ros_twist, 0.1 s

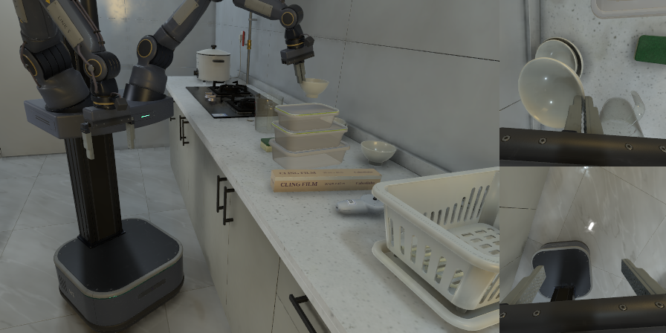R 398 -200 909, 0 0 -100, 0 -100 0, 110. L 569 482 1064, 14 26 -96, -46 -84 -29, 3. Base. Camera 1257 -654 1264, -57 72 -39, 77 64 6

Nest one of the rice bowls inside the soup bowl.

right_twist: {linear: {x: 0.000, y: 0.000, z: 0.000}, angular: {x: 0.00, y: 0.00, z: 0.00}}
right_gripper: {position: 0.110}
left_twist: {linear: {x: 0.100, y: 0.147, z: -0.151}, angular: {x: 0.03, y: -0.02, z: -0.48}}
left_gripper: {position: 0.000}
cmd_vel: {linear: {x: 0.000, y: 0.000}, angular: {z: 0.00}}
